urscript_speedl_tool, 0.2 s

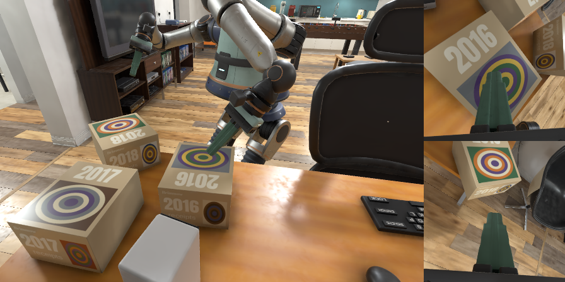R -306 238 895, -19 74 -64, -91 -38 -17, 0. L 7 312 466, -60 80 -2, -62 -44 64, 0. Camera 1203, 1 52 85, 100 -2 0

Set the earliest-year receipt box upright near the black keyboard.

speedl(in_tool([0.127, 0.003, 0.015, -0.13, 0.09, -0.67]), a=5) # right
rq_move(254) # right
speedl(in_tool([-0.019, -0.040, -0.031, 0.00, 0.01, -0.09]), a=5) # left
rq_move(253) # left
